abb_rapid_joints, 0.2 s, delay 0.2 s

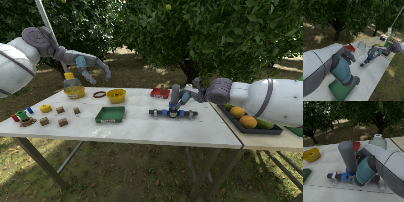R joints 129 62 -94 116 59 -41 95, 796 -154 89, 15 65 -75, 98 -22 0, 49, tips 21 24 153, 34 93 155, 9 94 154. L joints 113 54 -50 87 117 -78 15, 773 234 259, -37 -57 -74, -84 54 1, 60, tips 21 -18 153, 34 -98 154, 9 -98 154. Torso joints 268. Base. Head -1 30. Camera 272 -3 421, 86 -2 -51, -3 -100 0
T_ROB_R: MoveAbsJ [128.6,62.5,-94.0,115.7,59.3,-40.9,95.1], vmax, fine, tool0;
T_ROB_R: g_MoveTo 48.9;
T_ROB_R: Set_thumb [21.0,24.0,153.1];
T_ROB_R: Set_index [34.4,93.0,155.0];
T_ROB_R: Set_middle [8.9,93.6,153.7];
T_ROB_L: MoveAbsJ [113.4,54.4,-50.4,87.1,116.9,-78.1,15.5], vmax, fine, tool0;
T_ROB_L: g_MoveTo 59.6;
T_ROB_L: Set_thumb [21.4,-18.0,153.0];
T_ROB_L: Set_index [33.6,-98.0,154.3];
T_ROB_L: Set_middle [8.9,-98.1,154.1];
Set_torso [267.8];
Set_base [0.0,0.0,0.0];
Set_head [-1.4,30.4];

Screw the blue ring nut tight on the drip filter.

T_ROB_R: MoveAbsJ [123.2,55.1,-88.2,124.1,34.8,-76.4,135.6], vmax, fine, tool0;
T_ROB_R: g_MoveTo 34.1;
T_ROB_R: Set_thumb [24.0,52.3,146.5];
T_ROB_R: Set_index [32.6,78.2,152.3];
T_ROB_R: Set_middle [8.6,80.6,151.3];
T_ROB_L: MoveAbsJ [113.3,54.4,-50.4,87.0,116.9,-78.1,15.4], vmax, fine, tool0;
T_ROB_L: g_MoveTo 59.9;
T_ROB_L: Set_thumb [21.5,-17.3,153.0];
T_ROB_L: Set_index [33.5,-98.1,154.3];
Set_base [0.1,0.0,0.0];
Set_head [-1.3,30.3];
